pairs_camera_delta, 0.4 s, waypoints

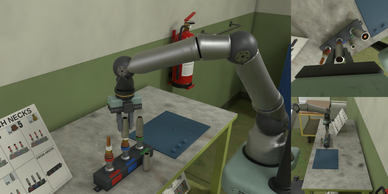R -74 106 999, -2 91 42, 93 -13 34, 28. Base. Camera 1525, 2 -91 -42

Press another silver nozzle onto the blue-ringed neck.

position x=+0 y=+22 z=+10 rotation rx=+0.0 ry=-0.1 rz=+0.1 grip=-28 | base forward=+0 left=+0 turn_left=+0.0
